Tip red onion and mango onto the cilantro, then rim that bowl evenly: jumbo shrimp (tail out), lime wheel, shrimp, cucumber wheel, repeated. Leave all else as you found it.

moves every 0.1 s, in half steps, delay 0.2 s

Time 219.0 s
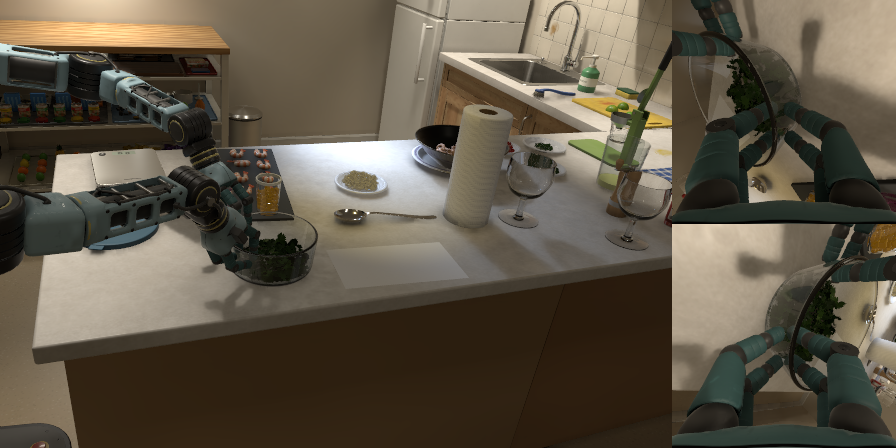C528 R467649483530582548543443570001t519495630i519512631m481510631r481493631e399594400 L460649514548582470430557543007t519507632i519483631m481485631r481508632e369594571

Rr500533475
R498492499t500519488 L497492501499498497500r500477485
R498484499 L498482499t500481489i500529484m500529483r500475483
R494472499 L494470499t500478487i500532481m500532480r500472480
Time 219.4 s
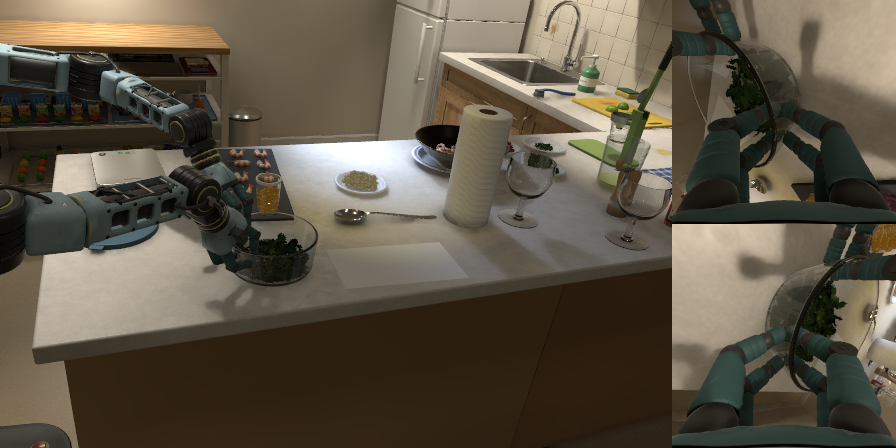C528 R468649483530583548544444570000t519495629i519512631m481510631r481493630e399594401 L460649514548583470430557544002t519504630i519486630m481487631r481505630e369593571

R487458498 L489456499t500476485i500535478m500535477r500469477
R469454496504500497500 L470452497i500535477m500535476
R444458492503500495500 L444456492500500496500
R417468488e477484444 L416466490501500494500e470482552
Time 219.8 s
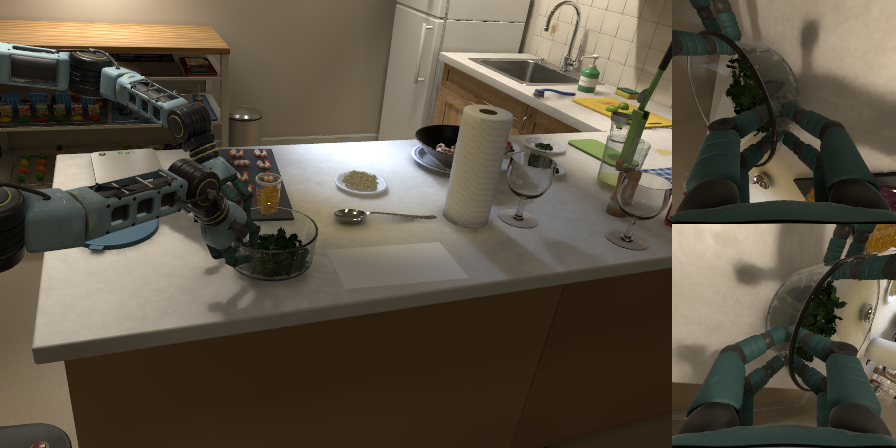C528 R467644483530582548544443570000t519495629i519512631m481510631r481493630e399592399 L459644514548582470430557543001t519504630i519487630m481488631r481504629e368591572

R400480486e470486438 L399478488e463486557
R389490485e467490441 L389488485e462490555
R387498484e465496445 L387494484e459498551
R387500484e465498449 L387496484e463500542
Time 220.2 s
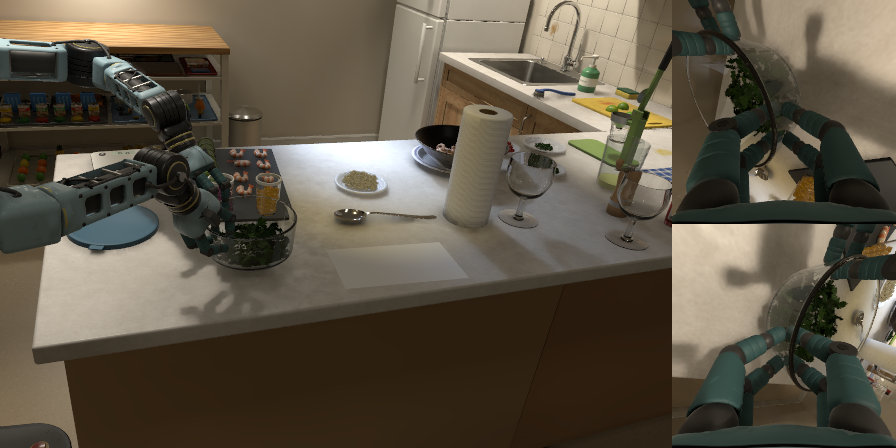C528 R452640481532582548542442570000t519495629i519512631m481510631r481493630e394589389 L445640512550582471431558544001t519504630i519487630m481488631r481504629e363588581

R387500484e466498452 L389498485e460502540
R393500487e468498457 L394498485e464502536
R402500487 L402498487e467504531
R418500490 L419498489e476504522
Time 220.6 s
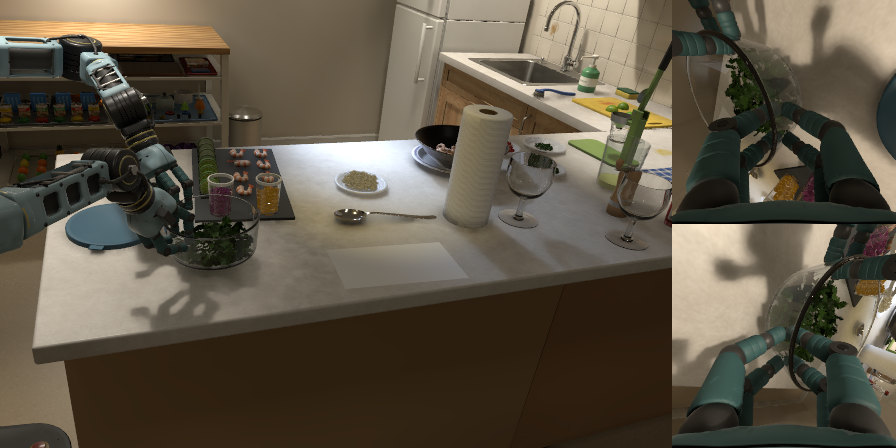C528 R434640478532581548542442570000t519495629i519512631m481510631r481493630e388589380 L427640509550582471431558544001t519504630i519487630m481488631r481504629e356588588

R437498491t499518489i500464475m500463472 L437496491e480504517
R460498496 L458498495e488500510
R479498498 Lt499477485r500470478
hold
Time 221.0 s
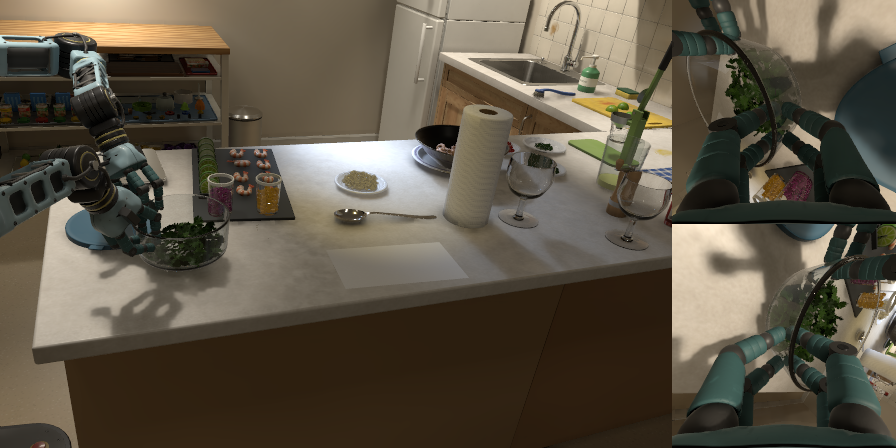C528 R422640477531582549543442570000t519495629i519512631m481510631r481493630e385588376 L415640507550582471431557544001t519504630i519487630m481488631r481504629e353588591

R496498500503500499500 L496496500496500498500
hold
hold
R496496500 L496494500497500496500
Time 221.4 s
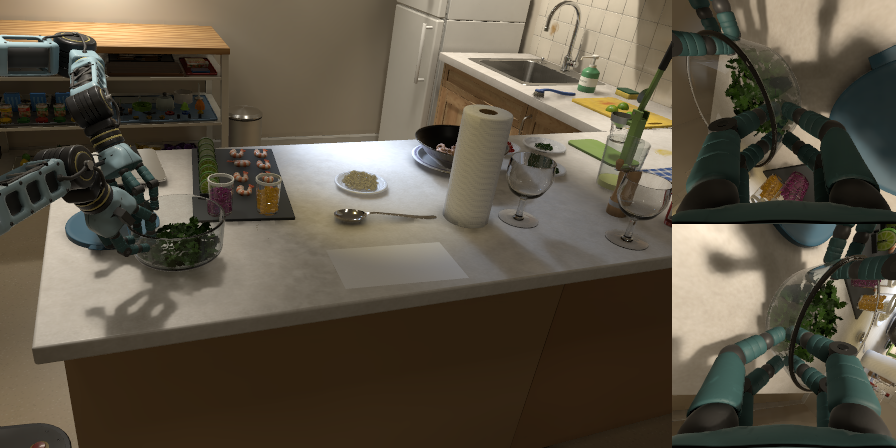C528 R422640476531582549543442569000t519495629i519512631m481510631r481493630e384589376 L414640507549582471431557544001t519504630i519487630m481488631r481504629e353588591

R496490500e500494500 L496488500e497496501
R496480500e500484500 L498478499e497484501
R497464501e500468500 L498462499e497470501
R497450501e500456500 L498448499e497456501
